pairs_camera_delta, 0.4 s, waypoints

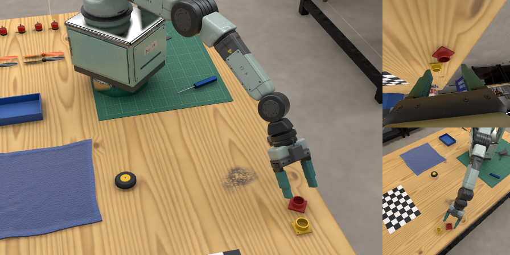R 284 158 1356, 31 95 5, 87 -31 39, 70. Camera 1051, 2 -76 -64

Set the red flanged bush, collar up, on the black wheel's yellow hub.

position x=+1 y=+29 z=+20 rotation rx=+0.1 ry=+0.0 rz=+0.0 grip=-12
